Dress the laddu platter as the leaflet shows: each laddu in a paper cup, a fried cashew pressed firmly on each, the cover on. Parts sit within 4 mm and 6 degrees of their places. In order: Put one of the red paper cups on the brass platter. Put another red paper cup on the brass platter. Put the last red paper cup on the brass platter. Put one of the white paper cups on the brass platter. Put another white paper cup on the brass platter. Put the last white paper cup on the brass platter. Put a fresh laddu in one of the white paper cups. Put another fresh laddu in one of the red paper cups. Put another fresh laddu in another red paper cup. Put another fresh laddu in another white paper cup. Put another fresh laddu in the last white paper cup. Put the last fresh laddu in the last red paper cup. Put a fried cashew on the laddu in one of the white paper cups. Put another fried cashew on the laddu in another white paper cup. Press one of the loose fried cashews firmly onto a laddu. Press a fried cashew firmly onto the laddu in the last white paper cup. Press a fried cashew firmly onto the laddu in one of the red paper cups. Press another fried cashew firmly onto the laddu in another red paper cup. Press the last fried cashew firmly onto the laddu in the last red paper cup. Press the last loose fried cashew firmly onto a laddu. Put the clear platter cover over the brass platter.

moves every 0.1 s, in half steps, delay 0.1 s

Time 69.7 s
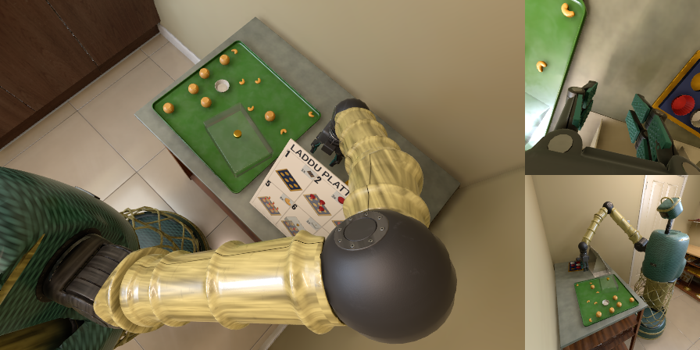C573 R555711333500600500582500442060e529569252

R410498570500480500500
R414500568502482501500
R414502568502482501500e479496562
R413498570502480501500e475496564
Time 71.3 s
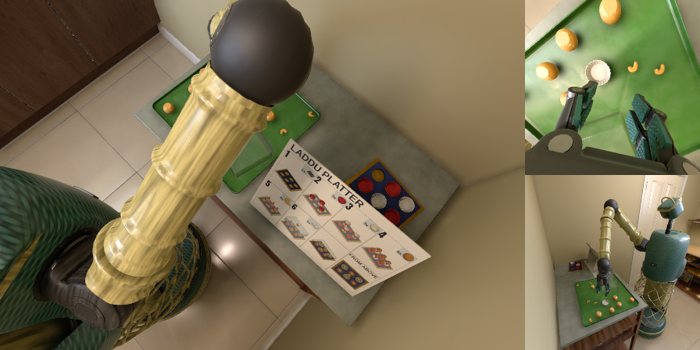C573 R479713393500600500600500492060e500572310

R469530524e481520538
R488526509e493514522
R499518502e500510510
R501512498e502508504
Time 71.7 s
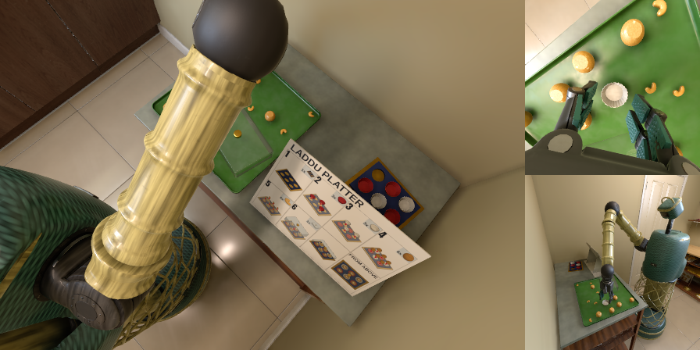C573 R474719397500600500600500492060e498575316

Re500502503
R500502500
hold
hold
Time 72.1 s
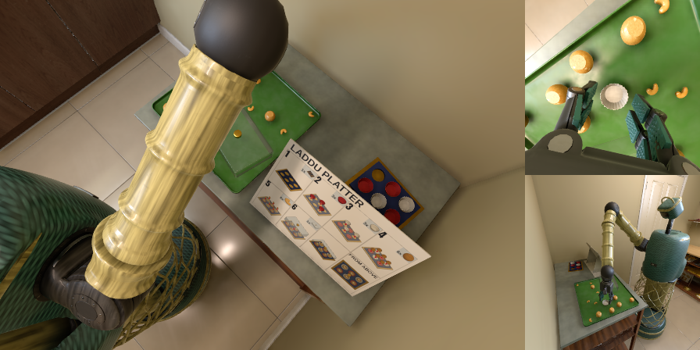C573 R474720397500600500600500492060e498576317

hold
R500508503
R502518504
R502524504
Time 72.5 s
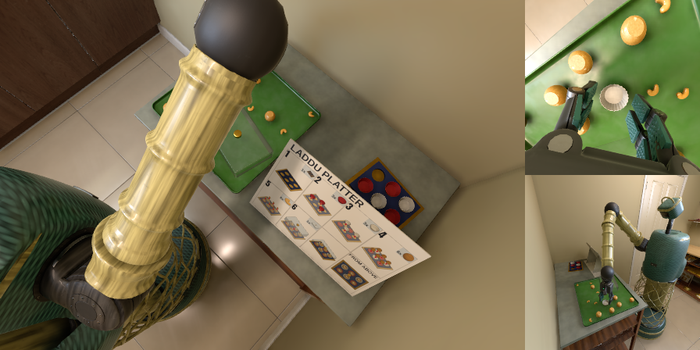C573 R474723397500600500600500492060e498577318

R502522501
R500514500
R500508500
hold
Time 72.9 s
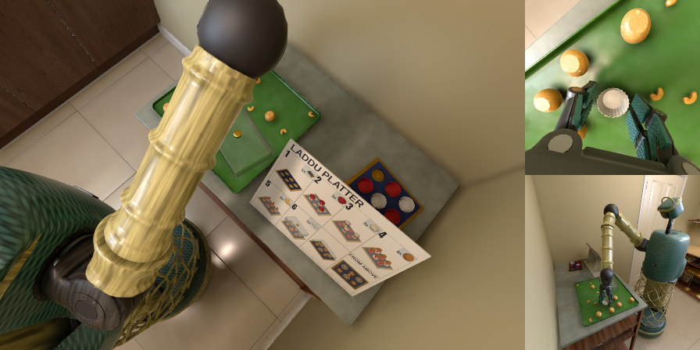C573 R474726398500600500600500492060e498579320

R500502500
hold
hold
R500498500500500500482
hold
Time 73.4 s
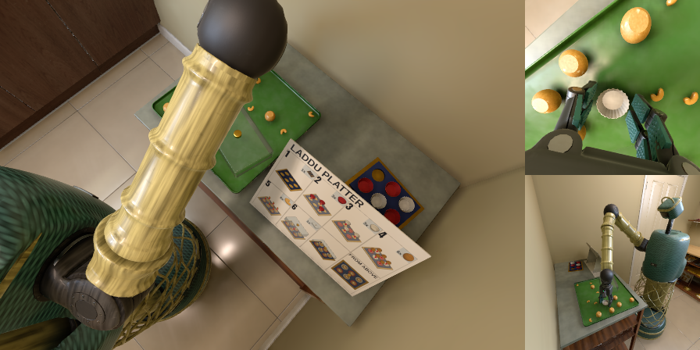C573 R474726398500600500600500492059e498579320

hold
hold
hold
R500488500
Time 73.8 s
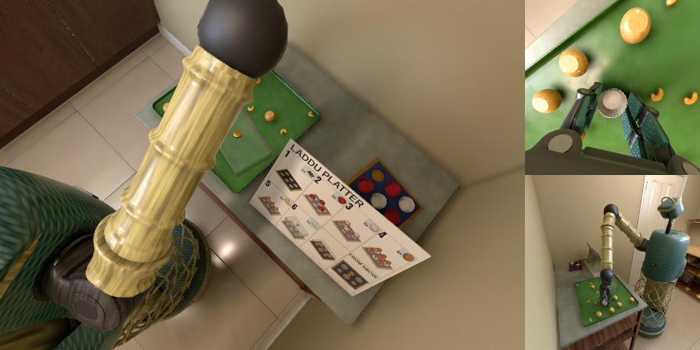C573 R474726398500600500600500492044e498579320

R501472498
R512450491e507474468
R526436482e516466449
R551434468500502500500e532468434
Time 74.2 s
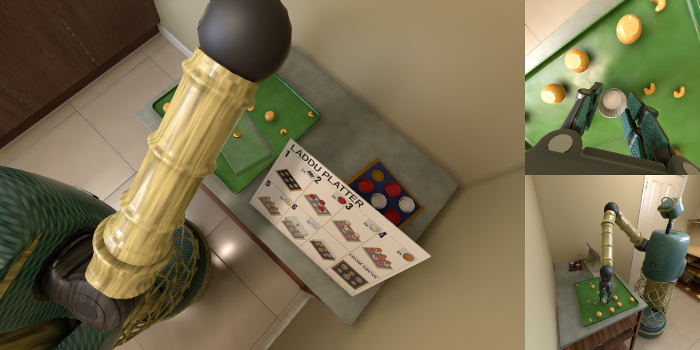C573 R476719397500600501600500492043e499576316

R571448456499504502500e542474427
R586464449499510502500e545480426
R588476446498516499500e544486431
R592486444498518499500e542490434
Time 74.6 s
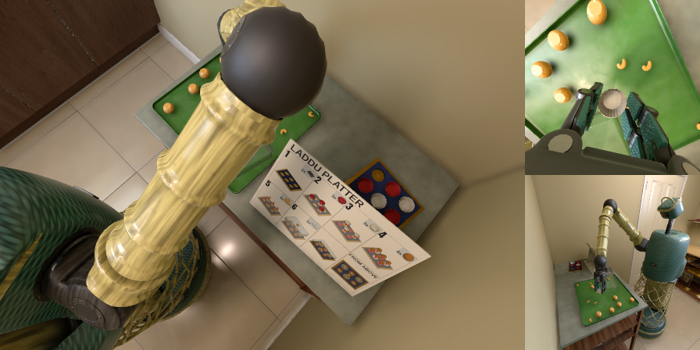C573 R492708387499600501599501487043e507570301

R591492446498518499500e536494439
R592496444500520500500e534498441
R592498444500520500500
R592500444498520499500
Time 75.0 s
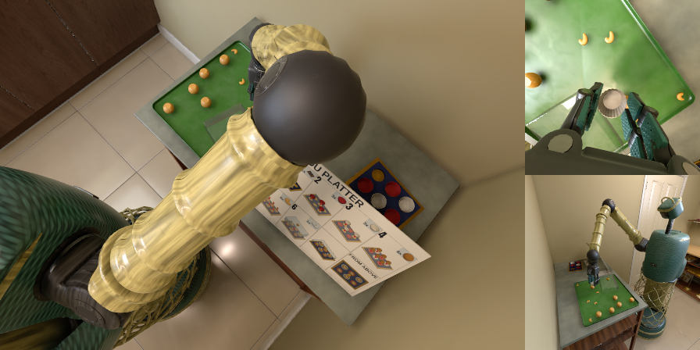C573 R512707375499600501596501473043e516569286

R589502444498520499500
R592500444498520499500e525502446
R592500444498520499500e524504448
R591498446498520499500e524506448
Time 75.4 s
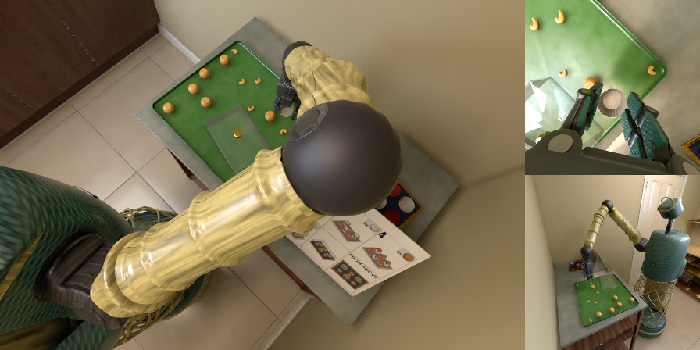C573 R532707363499600501591501459043e524570273

R591500446498520499500e524508451
R591500446498520499500e523508450
R592500444498520499500e522512451
R592498444500520497500e520512453
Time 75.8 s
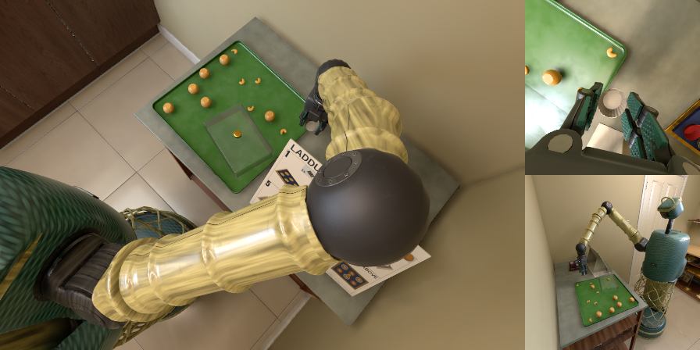C573 R552707351499600500584501445043e530572262

R589498444501518498500e521512456
R591500446500518500500e520514460
R591500446498520499500e519518462
R591502446498520499500e519520464
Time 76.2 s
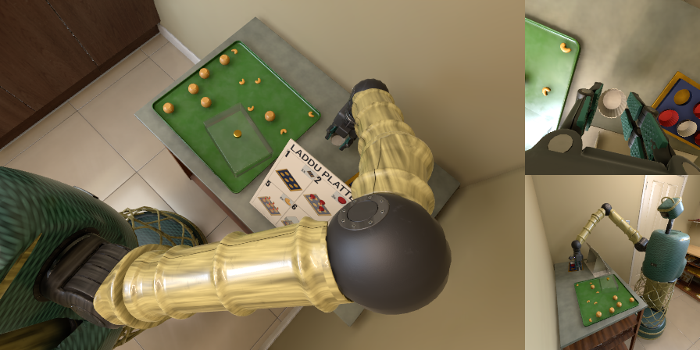C573 R572707339499600501575501434043e535575251

R591502446498520499500e520522467
R589506444498518499500e520524470
R589510444500516497500e520528473
R588518446500512497500e524532475
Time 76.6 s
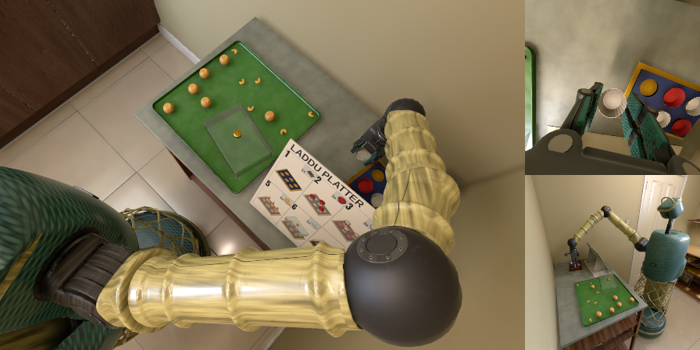C573 R594709325499600500564501423043e541582241

R579526452500508500500e526538482
R558536466e523536492
R534540481e517530500
R512532494500500497500e511518506
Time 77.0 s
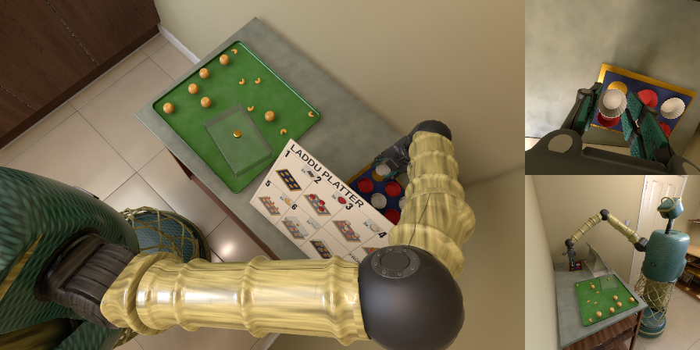C573 R607715318499600501561501421043e545589239

R500520500
R494510501
R494504501
hold
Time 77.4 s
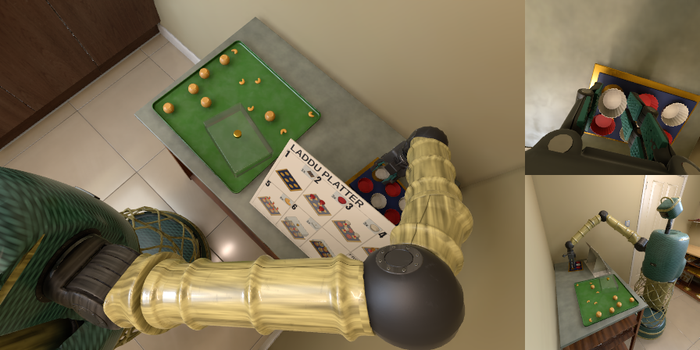C573 R608720317500600500561501421043e547592240

hold
hold
R500500500
hold
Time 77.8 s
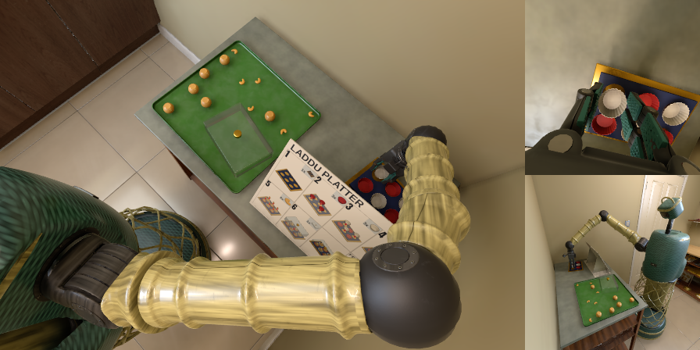C573 R607719318500600500561500421043e547592240

hold
R500510500
R500520500
R500524500
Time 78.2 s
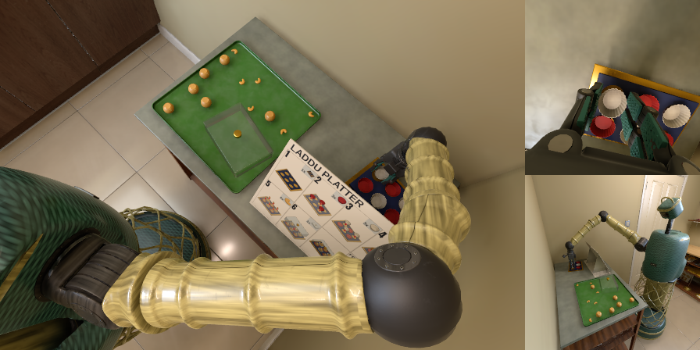C573 R608721317500600500561500421043e547592240

R500522500
R498518499
R498510499
hold
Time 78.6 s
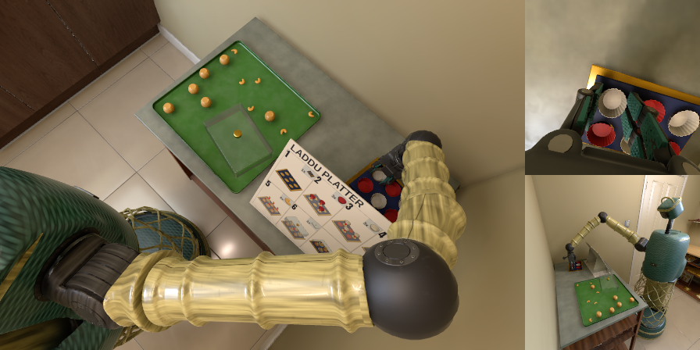C573 R608726317500600500561501421043e549595241

hold
R497500500500500500507
hold
hold
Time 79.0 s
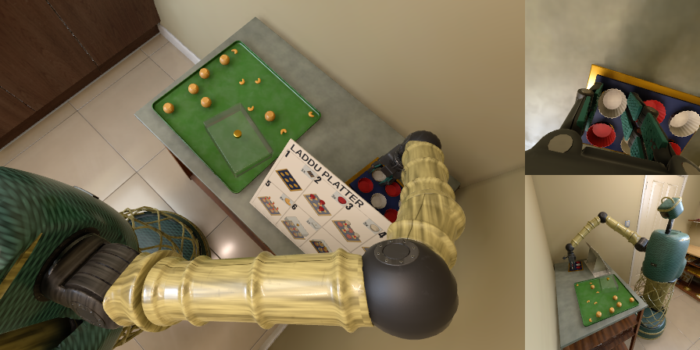C573 R608726317500600501561501421050e549596241

hold
R498492499
R498478499
R488460506
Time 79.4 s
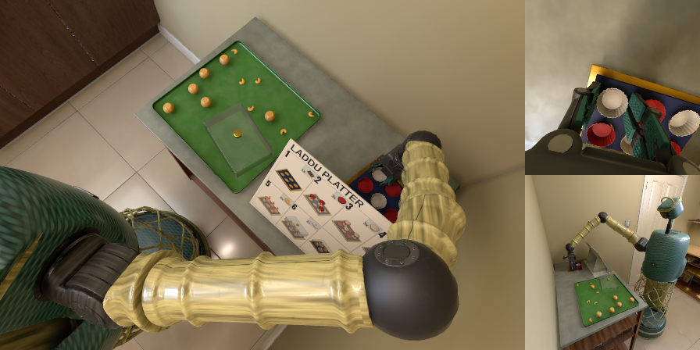C573 R608725317500600500561501421050e549595241

R471440516498500499497
R447436530498498499500e468448509
R424444545500494500500e467448518
R406460552500490500500e469456522
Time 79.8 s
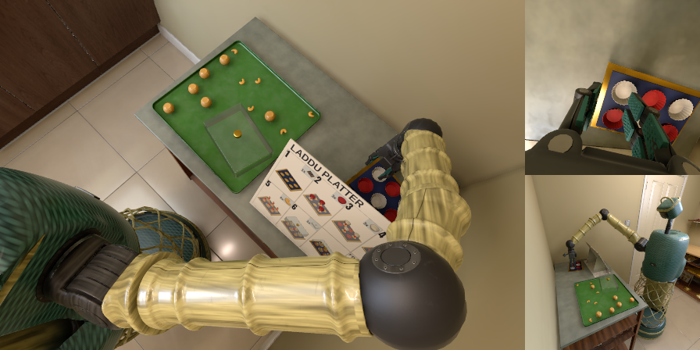C573 R601714321500600500562500422047e544588240

R401474556500486500500e474464525
R401484556500484500500
R402492554499484502500
R406498552500486503500
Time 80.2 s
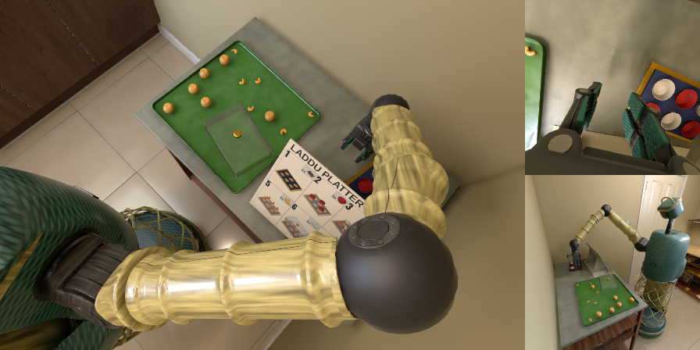C573 R579709333501600500570499428047e537578246

R406502552500486503500e478478543
R404500555500484500500
R398498559500484500500
R398498556502486501500
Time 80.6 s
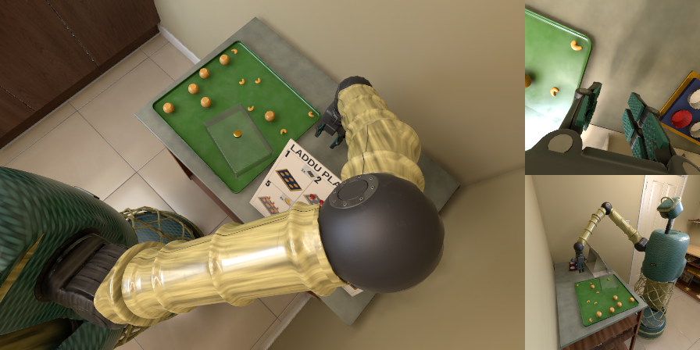C573 R559709345501600500578499437047e532573256

R402500554502486501500e473484550
R406502552502484501500e468484556
R402504554500484500500
R401506556500486500500
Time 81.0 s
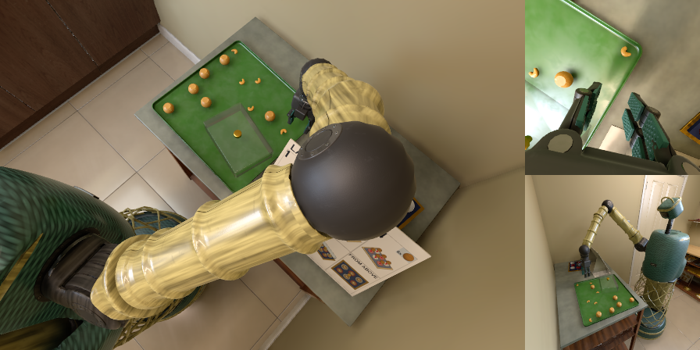C573 R535710358501600500585499447047e523568271

R405512554500488503500
R419520544500492503500
R443528532e476504552
R464530521
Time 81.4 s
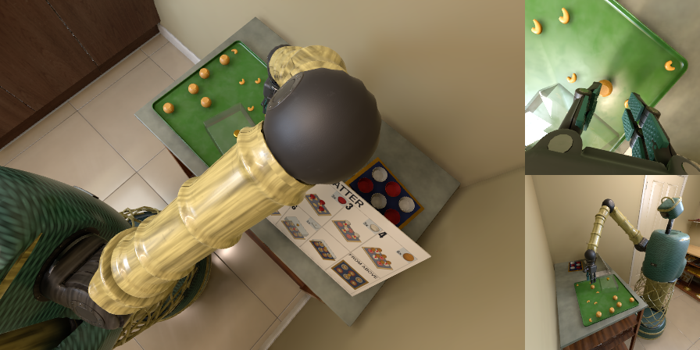C573 R518714367500600499588499452047e517568284

R484526508
R497518500
R501510498
R500504500
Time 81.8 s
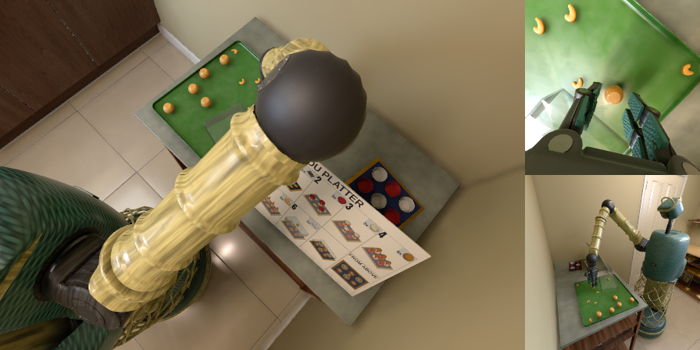C573 R516718368500600500588500452047e517570288

hold
R500500500
hold
hold
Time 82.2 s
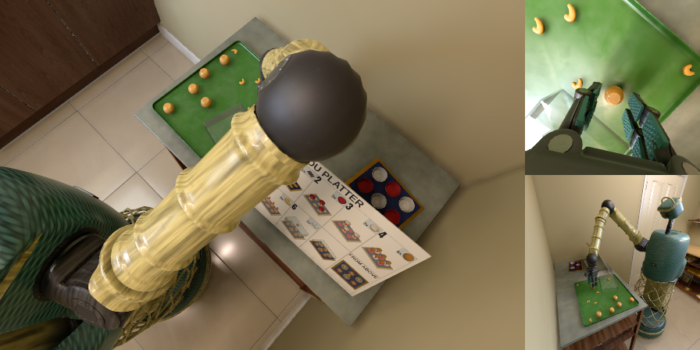C573 R516718368500600500588500452047e517570288

Re487492508
Re463480522
Re449474532
Re446474535
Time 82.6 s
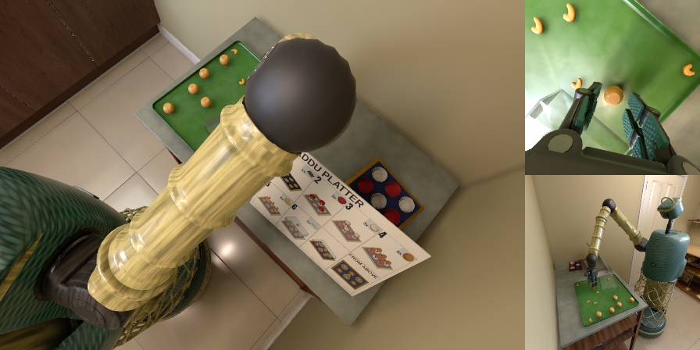C573 R516719368500600500588500452047e514569290

Re446476535
Re448480533
Re448484533
Re449486532
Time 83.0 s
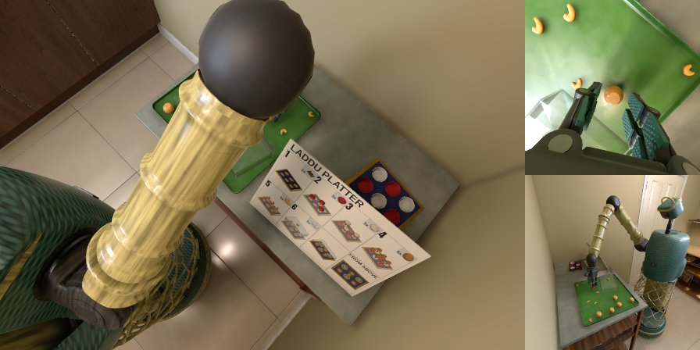C573 R516718368500600500588500452047e499563299

Re453488530
hold
hold
hold
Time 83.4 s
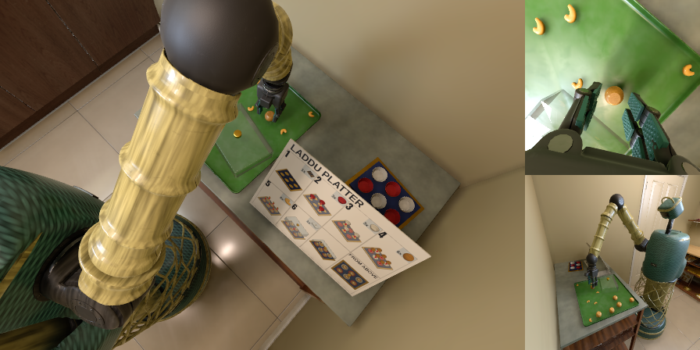C573 R516718368500600500588500452047e493562303

R503508500
R503516502
R503524502e523518502
R502526501e532520497
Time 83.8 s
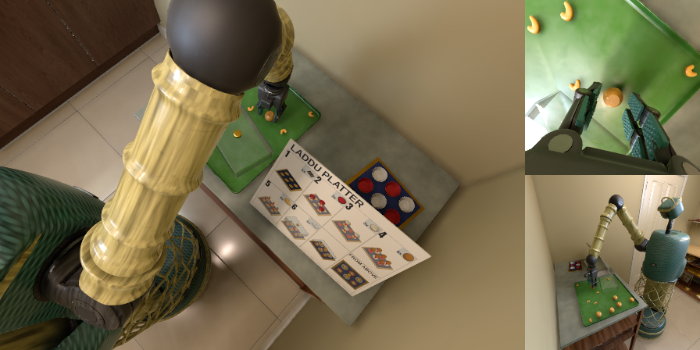C573 R517721369500600500588500452047e494563304

R500522500e530518497
R497516500e521512498
R497510500e515508496
R500504500e512506494
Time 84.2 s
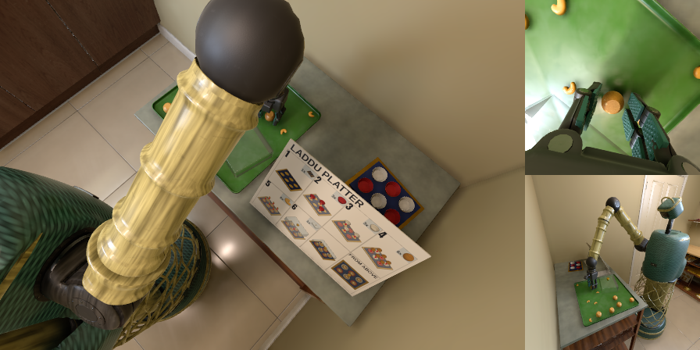C573 R517725369500600500588500452047e501567304

R500502500e509504494
hold
hold
hold
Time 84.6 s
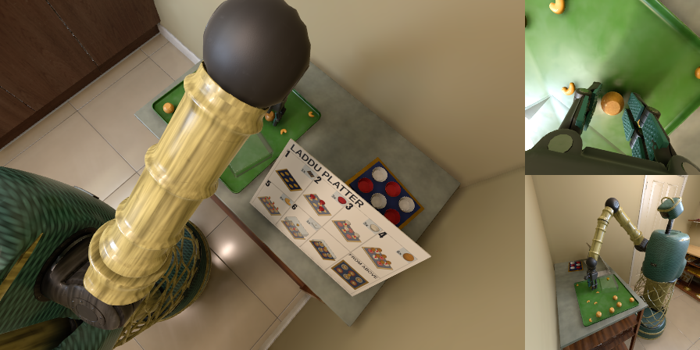C573 R517726369500600500588500452047e502568303

hold
R500500500500500500481
hold
hold
hold
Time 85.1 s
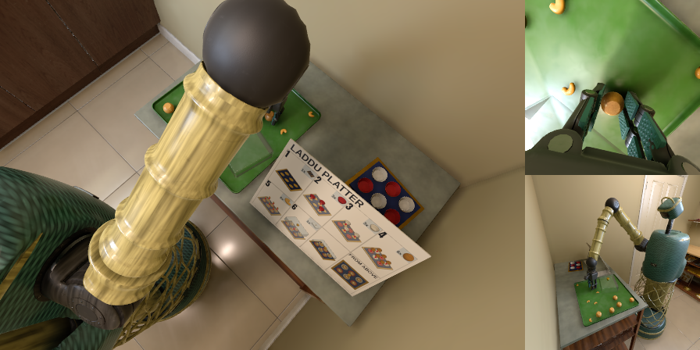C573 R517726369500600500588500452033e502568303

R500496500
R500486500e509494484
R501472498e521492466
R510450490e535486436
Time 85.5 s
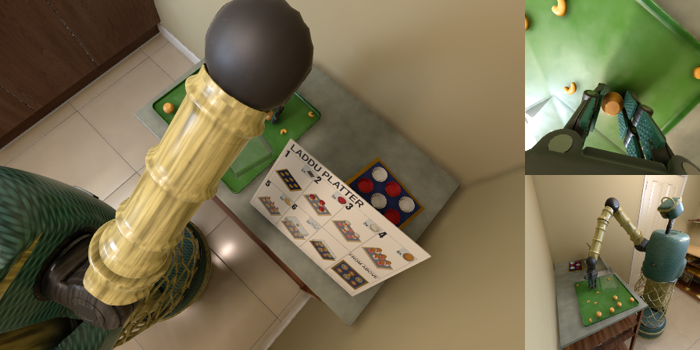C573 R517724369500600500588500452032e503567302

R526432479e553486410
R549432464e560490397
R569446452500504500500
R580464443500508500500
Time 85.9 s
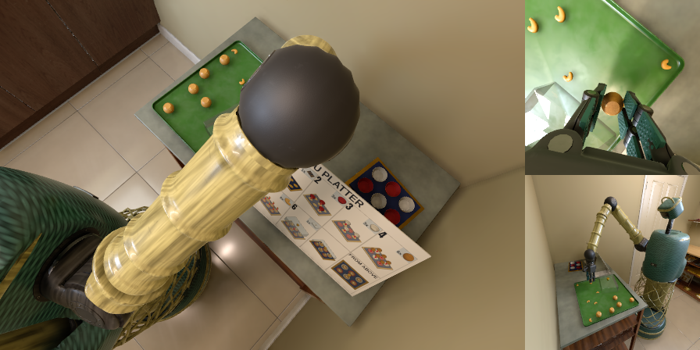C573 R525711363500600500588500452032e513564284

R584476441498510499500
R587484440498510499500e528504439
R588490439498510499500e525506444
R588496439500512500500e526510445
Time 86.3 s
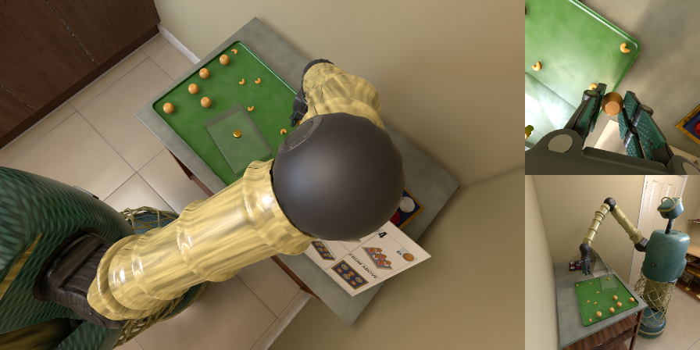C573 R543706350500600501584501446032e521565267

R587500438500512500500
R588500439498512499500
R588500439498512499500
R588500439498512499500e521516456
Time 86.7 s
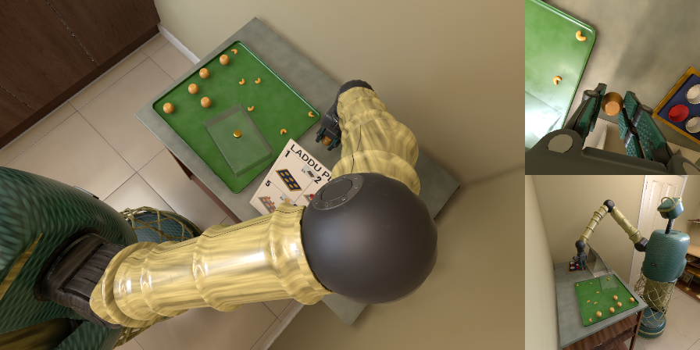C573 R563706337499600501579501439032e527568254

R588500439498512499500e518516459
R588498439498512499500e520518460
R588498436498510499500e521520458
R590498437500512497500e521522458
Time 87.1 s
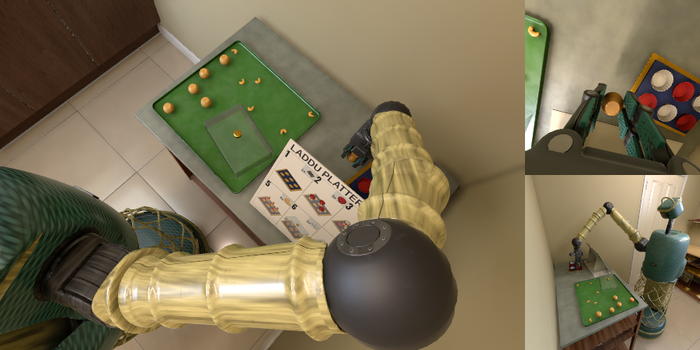C573 R582706324499600500573501432032e533572244

R587500440500512497500e520524463
R587500440498512499500e520526467
R587500438498510499500e520528470
R588502439500510500500e522532471
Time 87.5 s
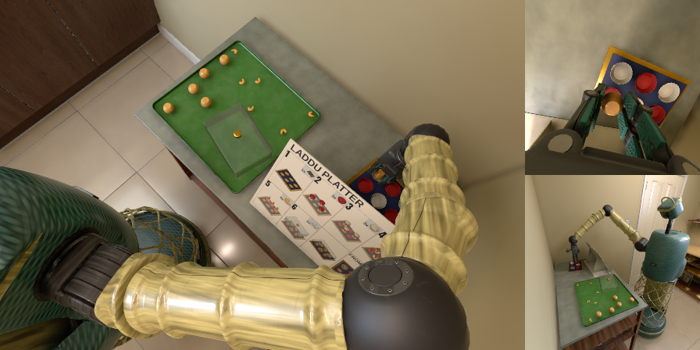C573 R601706310499600500567501426032e538578235

R586506439500512500500
R584512441500510497500
R579516444500506497500
R562524457
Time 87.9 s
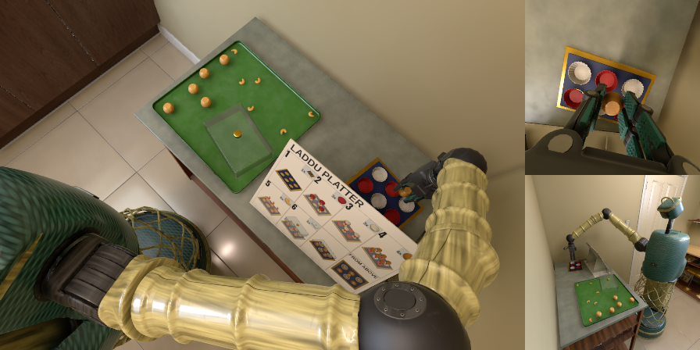C573 R622709296499600501561501421032e544589227

R539530472
R516528489e510516507
R500516500
R492504504
